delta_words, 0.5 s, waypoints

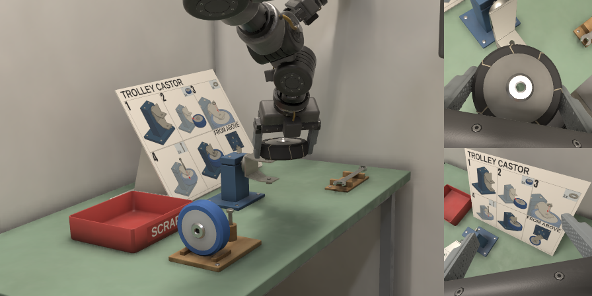R 122 103 1710, -77 63 -6, -11 -5 99, 110. L 115 318 1355, -7 84 54, 99 -1 14, 99. Base. Camera 472, -1 22 97, 100 4 0

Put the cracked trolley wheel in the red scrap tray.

R right 0 tipaway 0 L left 200 up 5 near 23 tipnear 2 ccw 31 close 10 B500500500
